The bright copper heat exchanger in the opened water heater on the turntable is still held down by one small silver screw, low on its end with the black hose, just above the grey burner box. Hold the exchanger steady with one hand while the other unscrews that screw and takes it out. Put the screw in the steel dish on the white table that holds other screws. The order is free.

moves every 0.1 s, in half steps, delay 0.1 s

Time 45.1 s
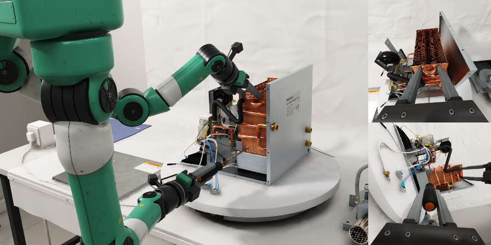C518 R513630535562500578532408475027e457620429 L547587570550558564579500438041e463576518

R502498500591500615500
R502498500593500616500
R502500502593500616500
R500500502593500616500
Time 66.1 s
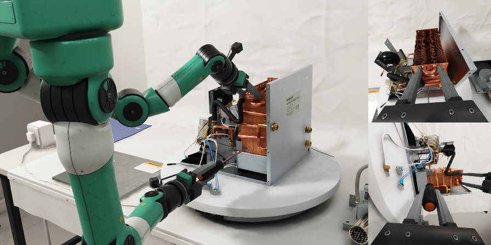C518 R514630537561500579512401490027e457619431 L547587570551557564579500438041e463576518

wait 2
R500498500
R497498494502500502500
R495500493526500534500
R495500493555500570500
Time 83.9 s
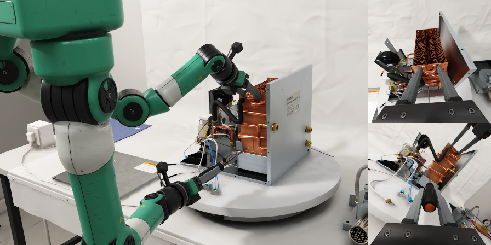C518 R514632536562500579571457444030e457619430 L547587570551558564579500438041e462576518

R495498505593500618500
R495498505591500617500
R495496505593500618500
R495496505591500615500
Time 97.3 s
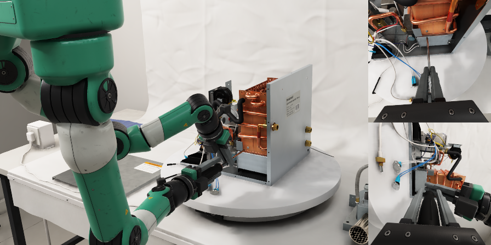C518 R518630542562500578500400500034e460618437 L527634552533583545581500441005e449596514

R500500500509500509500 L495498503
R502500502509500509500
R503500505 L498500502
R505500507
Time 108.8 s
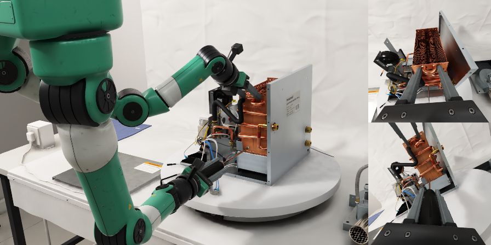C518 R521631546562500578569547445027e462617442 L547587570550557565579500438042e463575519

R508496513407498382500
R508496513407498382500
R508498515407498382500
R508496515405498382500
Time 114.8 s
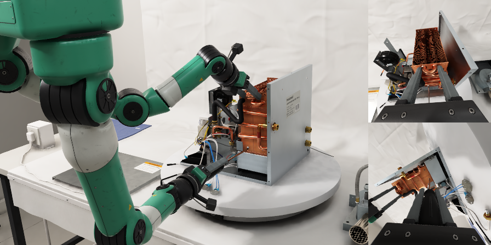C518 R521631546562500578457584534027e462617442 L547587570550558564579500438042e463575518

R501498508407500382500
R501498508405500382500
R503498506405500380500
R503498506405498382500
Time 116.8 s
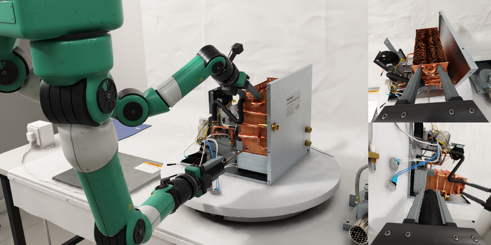C518 R521630546563499578495400503027e461617442 L547587571550558564579500438042e463575518

hold
hold
R498500502
R494500497503496506500
R495500495527498536500
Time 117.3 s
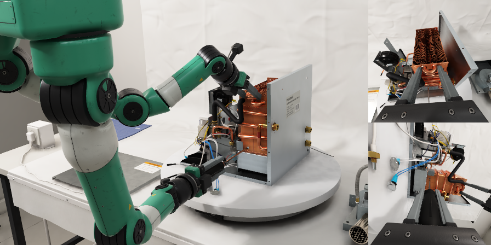C518 R521631546563500578494400504027e461617442 L547587571550558564579500438042e463575518

R497498495557498570500
R498500498579500600500
R500498500588500613500
R500500500591500615500
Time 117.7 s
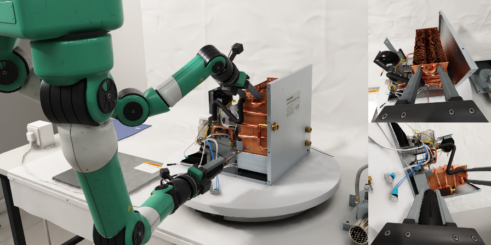C518 R520631545562500579531408475027e461618441 L547587571550558564579500438042e463576518

R502498502591500617500
R502500502593500616500
R502498502593500618500
R500500500593500618500
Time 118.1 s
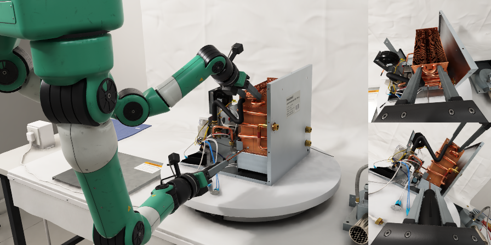C518 R520630545562500579574467442027e461618440 L547587571550558564579500438042e463576518

R500500500591500617500
R500500500591500617500
R502500502591500617500
R502500502593500618500
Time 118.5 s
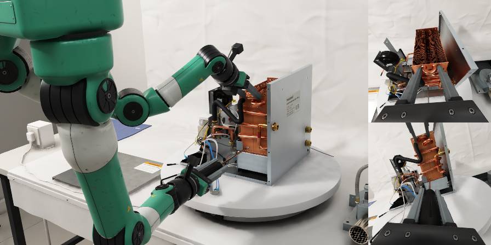C518 R520631545561500579573539443027e461618440 L547587571550558564579500438042e463576518

R502500502593500618500
R500500502593502618500
R500500502591500617500
R500500502591500617500
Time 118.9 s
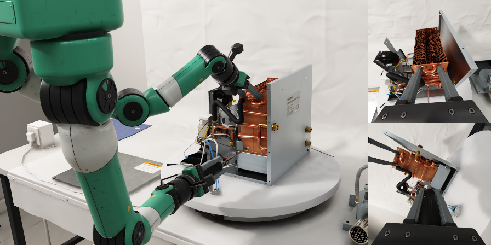C518 R520630545562500579518597486027e461618440 L547587571550558564579500438042e463576518

R502500500591500617500
R502500500591500617500
R502500500593500618500
R502500502593500618500
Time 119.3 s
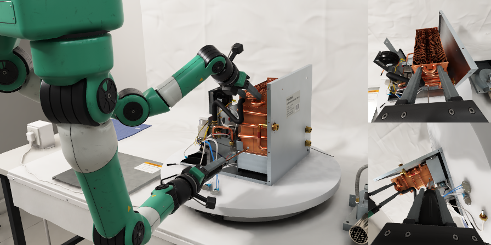C518 R520630545562500579456583534027e461618440 L547587571550558564579500438042e463576518

R500500502593500618500
R500500502591500617500
R500500500591500617500
R502500500591500617500
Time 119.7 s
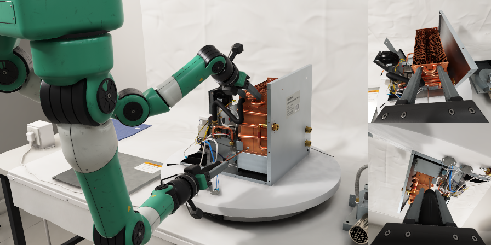C518 R520631545562500579422514561027e461618440 L547587571550558564579500438042e463575518

R502500500593500618500
R502500502593500618500
R502498502588500611500
R503498505564500579500
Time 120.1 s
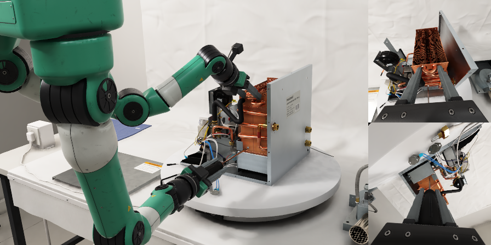C518 R520631545562500579440436547027e461618440 L547587571550558564579500438042e463575518

R505498507536500545500
R507500509
R507500509498500498500
R505500507471500464500
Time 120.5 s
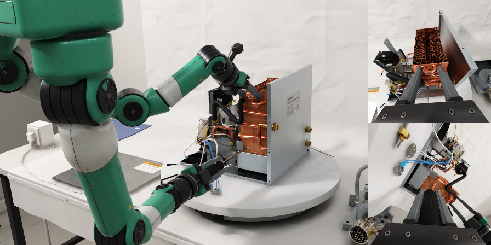C518 R521630546562500579460413531027e461618441 L547587571550558564579500438042e463576518

R503500505443500428500
R503500505419500400500
R503500505411500387500
R503500505407500382500
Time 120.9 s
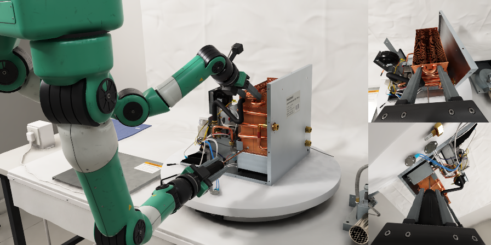C518 R521630546562500579434446552027e461617442 L547587571550558564579500438042e463575518

R503500505407500382500
R503498506407500382500
R503498506407500382500
R503498506405500380500
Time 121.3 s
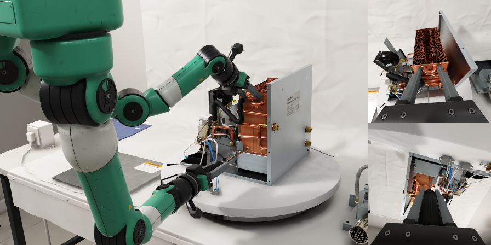C518 R521631546562500579422515561027e462617442 L547587571550558564579500438042e463575518

R503498506405500380500
R503498506405500380500
R503498506407498382500
R503498506407498382500
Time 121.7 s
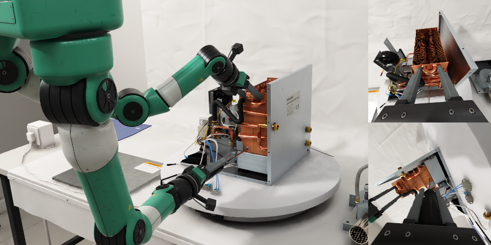C518 R521631546562500578457584534027e462617442 L547587571550558564579500438042e463575518

R503498506407498382500
R503498506405498380500
R501498508405498380500
R501498508405498382500
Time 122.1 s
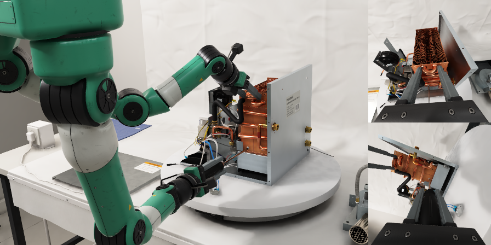C518 R521631545562500578527594478027e461617442 L547587571550558564579500438042e463575518

R501498508407498382500
R503498506407498382500
R503498506407498382500
R503498506405498382500
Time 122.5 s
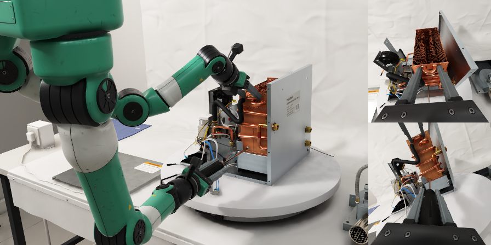C518 R521631545562500578573537442027e461617442 L547587571550558564579500438042e463575518

R503496508405498382500
R503498508405498380500
R503498508407498380500
R503498508407498382500
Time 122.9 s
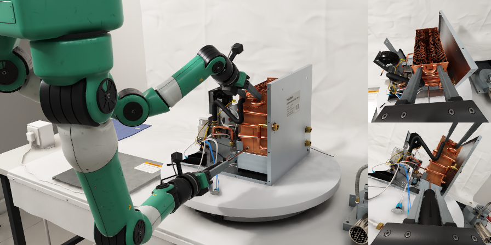C518 R521631545563500578573466441027e461617442 L547587571550558564579500438042e463575518

R503498508407498382500
R501498508405498382500
R503498508411498387500
R503498508432498418500
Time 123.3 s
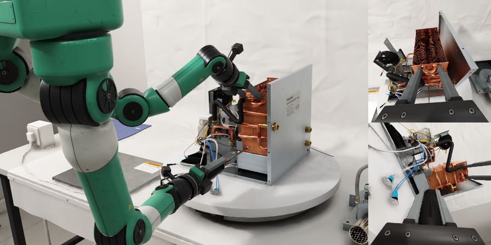C518 R521631545563499578522404482027e461617442 L547587571550558564579500438042e463575518

hold
hold
R503500508495498495500
hold
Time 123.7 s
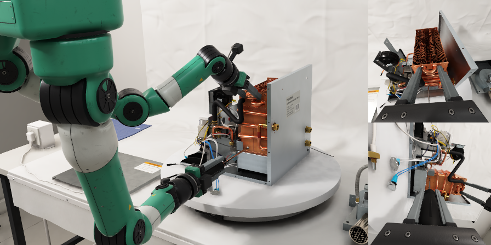C518 R521630545563500578495400504027e461617442 L547587571550558564579500438042e463575518

hold
hold
R498500502
R494500497503498506500
R495500495527498536500
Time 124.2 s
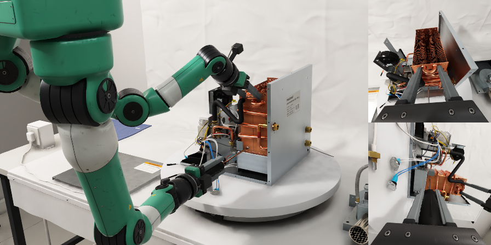C518 R521631546562500578494400504027e461617442 L547587571550558564579500438042e463576518

R497500495557500570500
R498500498579500600500
R500498502590500611500
R500498502591500615500
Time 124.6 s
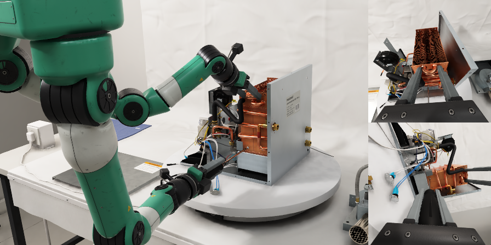C518 R520631545562500578524405481027e461618440 L547587571550558564579500438042e463576518

R500498500593500618500
R500500500593500618500
R502500500593500618500
R502500502591500615500
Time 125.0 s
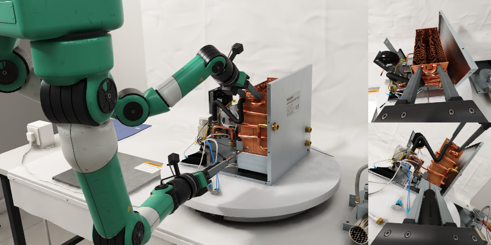C518 R520630545562500579571458444027e461618440 L547587571550558564579500438042e463576518

R502498502591500617500
R500500502591500617500
R500500500593500618500
R500500500593500618500
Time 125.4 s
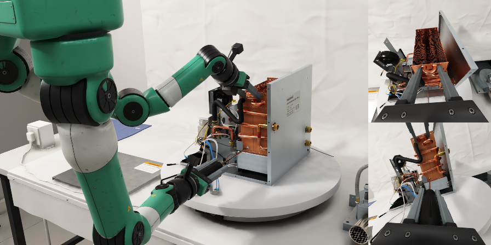C518 R520630545562501579573539443027e461618440 L547587571550558564579500438042e463576518

R502500500593500618500
R502500502593500618500
R502500502591500617500
R500500502591500617500
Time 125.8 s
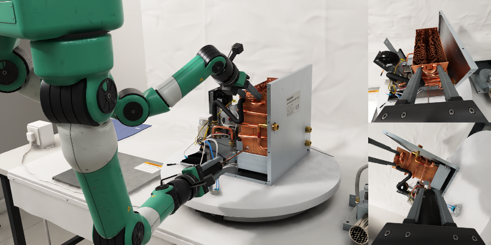C518 R520631545561500579518597486027e461618440 L547587571550558564579500438042e463576518

R500500502591500617500
R500500500591500617500
R502500500593500618500
R502500500593500618500
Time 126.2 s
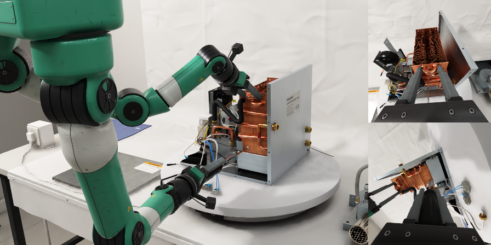C518 R520630545561500579456583534027e461618440 L547587571550558564579500438042e463576518

R502500502593500618500
R500500502591500617500
R500500502591500617500
R500500500591500617500
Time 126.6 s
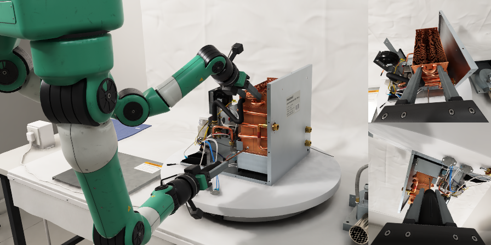C518 R520630545562500579422514561027e461618440 L547587571550558564579500438042e463576518

R502500500591500617500
R502498502593500618500
R502498502588500611500
R503498505564500581500
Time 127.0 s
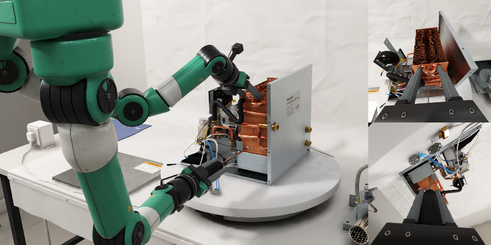C518 R520631545562500579435445551027e461618440 L547587571550558564579500438042e463576518

R505500507536500545500
R507500509
R507500509498500498500
R505500507471500464500
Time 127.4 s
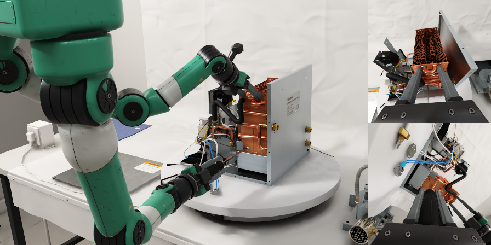C518 R521630545562500579460414531027e461618441 L547587571550558564579500438042e463576518

R503500505443500428500
R503500505421500398500
R503500505411500387500
R503498506407500382500
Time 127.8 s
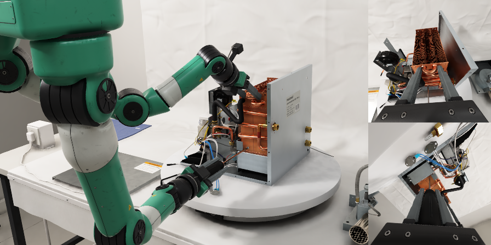C518 R521631545562499579434446552027e461617441 L547587571550558564579500438042e463576518

R503498506405500382500
R503498506405500380500
R503498506407500380500
R503498506407500382500
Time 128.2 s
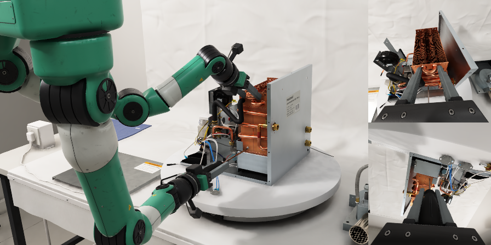C518 R521631545562500578424526560027e461617441 L547587571550558564579500438042e463575518

R503498506407500382500
R503496506405498382500
R503498506405498380500
R503498506405498382500
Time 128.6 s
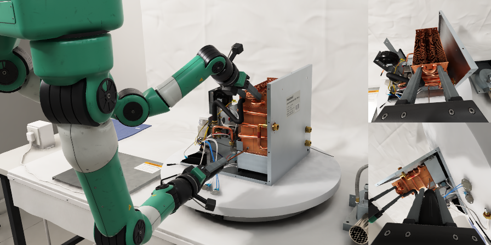C518 R521631545562500578464589528027e461617442 L547587571550558564579500438042e463575518

R501498508407498380500
R501498508407498382500
R501498508405498382500
R503498506405498382500
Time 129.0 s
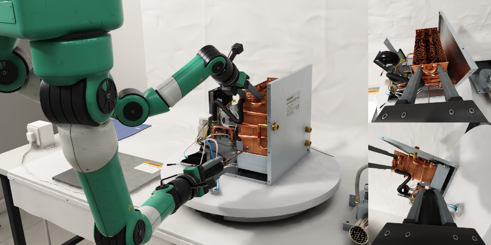C518 R521631545562500578520597485027e461617441 L547587571550558564579500438042e463576518

R503498506405498382500
R503498506407498382500
R503498506407498382500
R503498508407498380500
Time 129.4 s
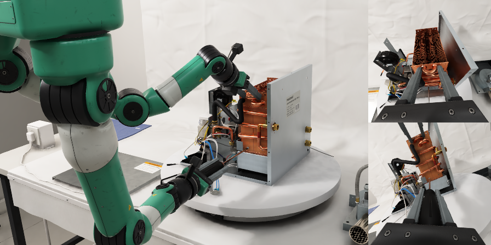C518 R521631545562500578572537442027e461617441 L547587571550558564579500438042e463576518

R503498508405498380500
R503498508405498380500
R503498508405498382500
R503498508405498382500
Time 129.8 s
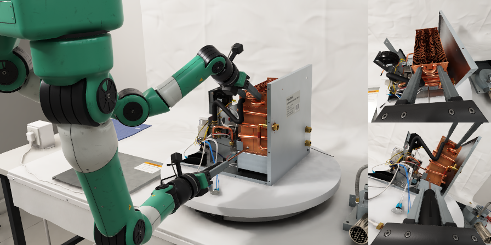C518 R521631545563500578570456444027e461617442 L547587571550558564579500438042e463575518

R503498508405498382500
R503498508405498382500
R503500508410498389500
R503500508434498418500
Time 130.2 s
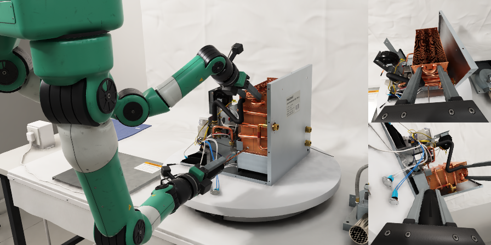C518 R521630545563500578522404482027e461617442 L547587571550558564579500438042e463575518

R503500508462498454500
hold
hold
hold
